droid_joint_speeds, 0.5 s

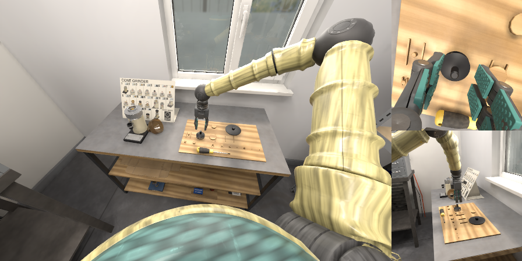R joints 124 37 39 108 -70 -57 75, 719 -215 100, 1 1 -100, -39 -92 -1, 45. Torso joints 614. Camera 129 -22 666, 69 -18 -70, -26 -97 0

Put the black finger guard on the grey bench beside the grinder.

[-0.03, -0.01, -0.01, -0.01, -0.01, 0.03, 0.00, 0.76, 0.000]
